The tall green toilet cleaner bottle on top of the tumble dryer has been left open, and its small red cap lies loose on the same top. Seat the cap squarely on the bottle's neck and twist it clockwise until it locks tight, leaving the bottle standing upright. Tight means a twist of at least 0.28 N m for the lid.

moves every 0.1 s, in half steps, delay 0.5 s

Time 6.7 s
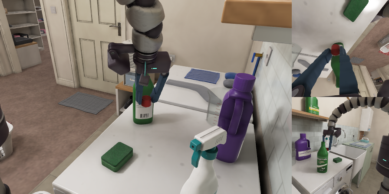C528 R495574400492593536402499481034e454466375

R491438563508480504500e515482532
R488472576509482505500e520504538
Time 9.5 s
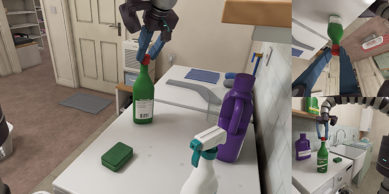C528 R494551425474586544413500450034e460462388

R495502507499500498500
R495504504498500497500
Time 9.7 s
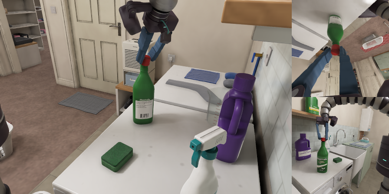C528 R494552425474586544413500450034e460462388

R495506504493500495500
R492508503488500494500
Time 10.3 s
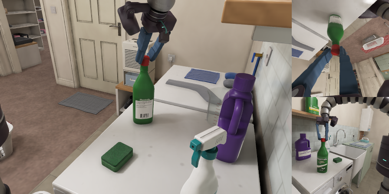C528 R493553427476588542413500450034e459459390

R497510500484500490500
R497510500488500492500
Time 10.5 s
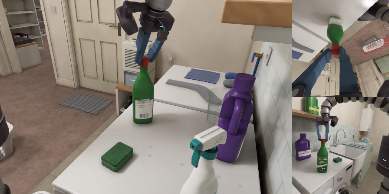C528 R493554427479591537413500450034e457456392

R498508497493500495500
R499510498
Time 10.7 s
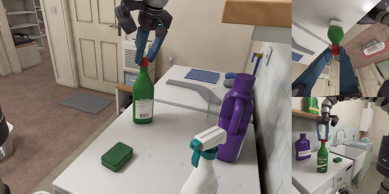C528 R493554427482593531413500450034e456453395

R499510498
R497510500
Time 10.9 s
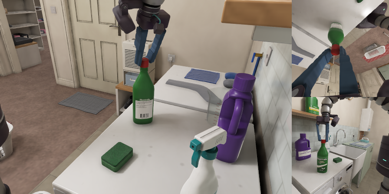C528 R493556427486596525413500450034e454451399

R497508500
hold
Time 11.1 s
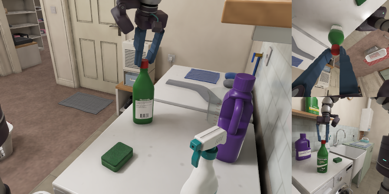C528 R493556427488597522413500450034e453450400

R497500500
hold
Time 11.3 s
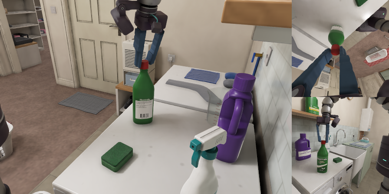C528 R493557427488597522413500450034e453451400

hold
hold
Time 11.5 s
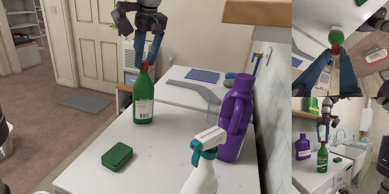C528 R493558427487597522413500450034e453451400

hold
hold
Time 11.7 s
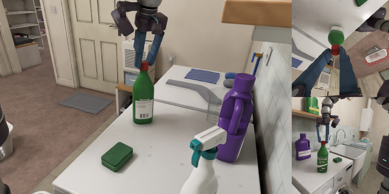C528 R493558427487597522413500450034e453451400

R498504501500502500500
R498510501500508500500
R498514504500516500500
R497516502502526499500
R497516502502532499500
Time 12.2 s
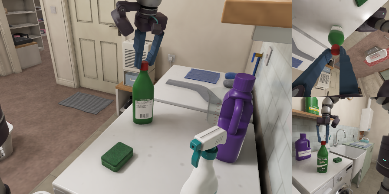C528 R493558427488597522413500450034e453451400

R497514505500536500500
R498514507500538500500
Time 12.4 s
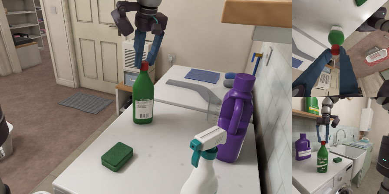C528 R493558427488597522412500453034e453451400

R498514504500538500500
R498514504501538502500
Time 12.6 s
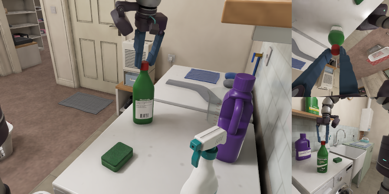C528 R493558428491597523408500461034e452450400

R498514504501538502500
R500514503500538500500
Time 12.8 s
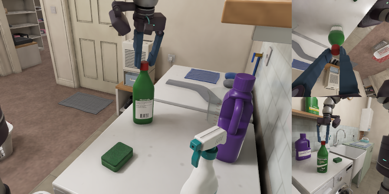C528 R493558428494597524404500474034e451449399

R500514503500538500500
R500516503501538502500
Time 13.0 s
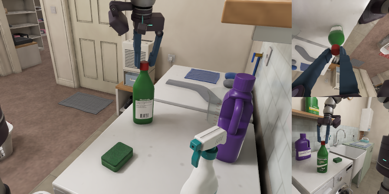C528 R493558429497597524401501487034e449447399

R501516502501538502500
R500514503500538500500
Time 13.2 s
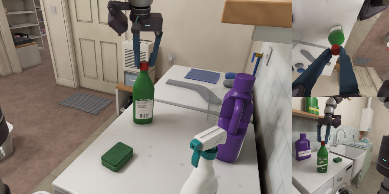C528 R494558430501597525400500501034e448446399

R500514503500538500500
R501514502501538502500
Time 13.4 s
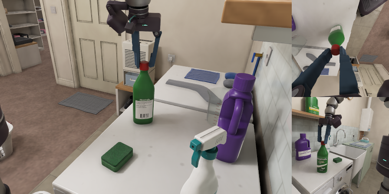C528 R494558430505597524401501516034e446445400

R502514499501538502500
R502516499500538500500
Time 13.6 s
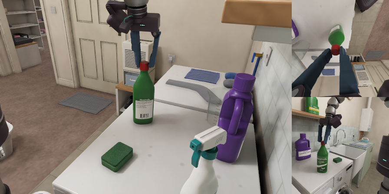C528 R495558431508597524404500530034e445444401

R503516500500538500500
R502516499500538500500
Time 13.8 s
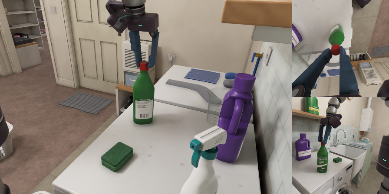C528 R495558431511597522410501543034e443443402

R500516497501538502500
R500516497501538502500
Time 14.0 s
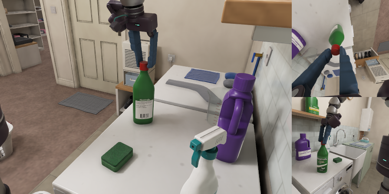C528 R496558431514597521417500555034e442443404

R500518497500538500500
R500518497500538500500
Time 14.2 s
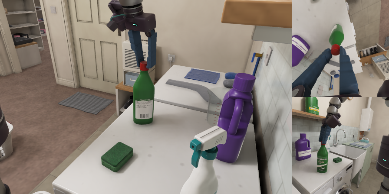C528 R497558432517597518425501566034e441442407

R500516497500538500500
R502516496501538502500
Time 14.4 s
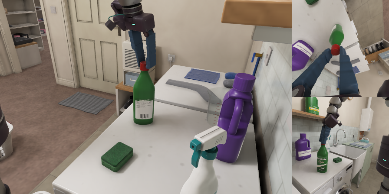C528 R497558432519597516435500576034e440442409

R503516495501540502500
R502516496500538500500
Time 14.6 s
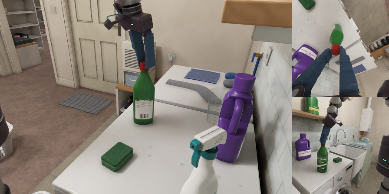C528 R498558432521597513447500585034e439442412

R501518494500538500500
R501516494502538499500
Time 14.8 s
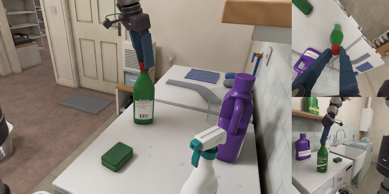C528 R498558432523597510459501591034e438442415

R501518494502538499500
R501518494500538500500
